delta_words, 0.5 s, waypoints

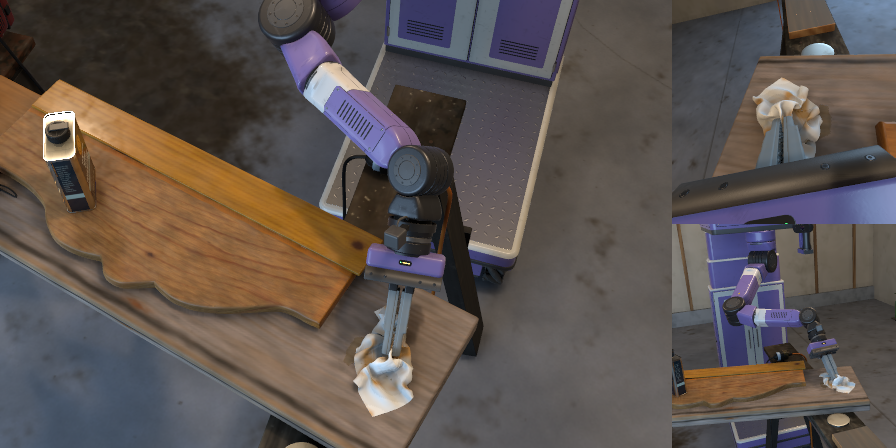R 79 1142 562, -15 67 -73, -98 0 20, 3. Camera 1959, 0 83 56, 100 0 0

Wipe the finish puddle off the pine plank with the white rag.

R left 33 down 3 near 26 tipaway 1 open 2
